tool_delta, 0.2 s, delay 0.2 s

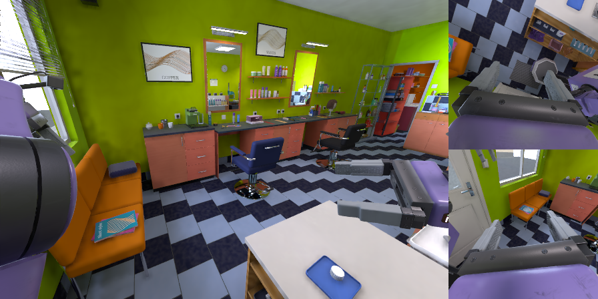R 223 174 269, -84 23 50, 44 -27 86, 94. L -351 147 336, 34 91 24, 63 -3 -77, 94. Base. Head 17 21. Camera 694, 0 35 94, 100 0 0

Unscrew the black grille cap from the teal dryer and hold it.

R500501500 L500499501 B613500501
